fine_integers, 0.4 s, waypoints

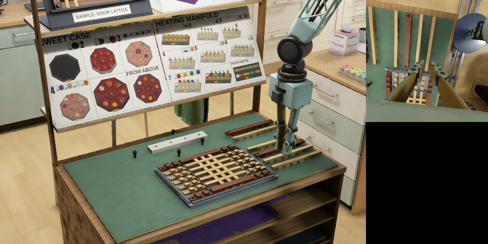R 538 276 95, 0 2 -100, -100 0 0, 22. Base. Camera -620 1306 950, 78 -43 -45, -49 -87 0
53802,27632,9486,-22120,22091,151,2183,0,0,0

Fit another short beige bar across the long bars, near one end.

53581,19859,8487,-22313,22102,-16,2181,0,-1,-1
